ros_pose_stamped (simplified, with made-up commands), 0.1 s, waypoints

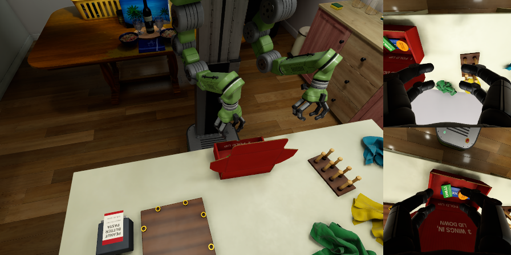R 443 -69 204, 6 8 -99, -28 96 6, 52, tips 18 -34 146, 18 34 147, -18 34 147, -18 -34 147. L 450 283 222, 35 -10 -93, 0 99 -10, 46, tips 18 31 130, 18 -31 130, -18 -31 130, -18 31 130. Base. Camera 960 -295 929, -61 7 -79, 14 99 -3
right_pose: {position: {x: 0.4431, y: -0.0694, z: 0.2041}, orientation: {x: -0.142, y: 0.988, z: 0.037, w: 0.037}}
right_gripper: {position: 0.0521}
right_thumb: {thumb_x: 0.0181, thumb_y: -0.0340, thumb_z: 0.1461}
right_index: {index_x: 0.0184, index_y: 0.0342, index_z: 0.1465}
right_middle: {middle_x: -0.0184, middle_y: 0.0338, middle_z: 0.1465}
right_ring: {ring_x: -0.0184, ring_y: -0.0340, ring_z: 0.1468}
left_pose: {position: {x: 0.4504, y: 0.2828, z: 0.2217}, orientation: {x: -0.008, y: 0.983, z: -0.050, w: 0.177}}
left_gripper: {position: 0.0464}
left_thumb: {thumb_x: 0.0184, thumb_y: 0.0315, thumb_z: 0.1302}
left_index: {index_x: 0.0184, index_y: -0.0309, index_z: 0.1301}
left_middle: {middle_x: -0.0184, middle_y: -0.0312, middle_z: 0.1301}
left_ring: {ring_x: -0.0184, ring_y: 0.0313, ring_z: 0.1302}
base: {forward: 0.0000, left: 0.0000, turn_left: 0.000}

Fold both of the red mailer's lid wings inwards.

right_pose: {position: {x: 0.4520, y: -0.0712, z: 0.1995}, orientation: {x: -0.141, y: 0.989, z: 0.037, w: 0.031}}
right_gripper: {position: 0.0524}
right_thumb: {thumb_x: 0.0181, thumb_y: -0.0336, thumb_z: 0.1461}
right_index: {index_x: 0.0184, index_y: 0.0336, index_z: 0.1466}
right_middle: {middle_x: -0.0184, middle_y: 0.0337, middle_z: 0.1466}
right_ring: {ring_x: -0.0184, ring_y: -0.0336, ring_z: 0.1469}
left_pose: {position: {x: 0.4595, y: 0.2810, z: 0.2177}, orientation: {x: -0.008, y: 0.985, z: -0.048, w: 0.168}}
left_gripper: {position: 0.0462}
left_thumb: {thumb_x: 0.0184, thumb_y: 0.0311, thumb_z: 0.1303}
left_index: {index_x: 0.0184, index_y: -0.0306, index_z: 0.1300}
left_middle: {middle_x: -0.0184, middle_y: -0.0313, middle_z: 0.1300}
left_ring: {ring_x: -0.0184, ring_y: 0.0316, ring_z: 0.1303}
base: {forward: 0.0011, left: -0.0001, turn_left: -0.002}
